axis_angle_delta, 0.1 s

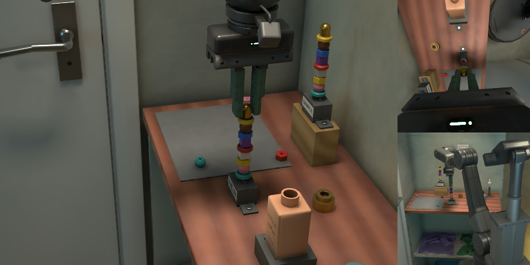R 648 39 1020, -1 0 -100, -94 34 1, 16. Camera 121 -592 1468, 49 70 -51, 82 -57 0

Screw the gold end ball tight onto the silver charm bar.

position: 0.0 -0.1 0.0; rotation: 0.00 0.00 -1.00 14.0; gripper: 1.2
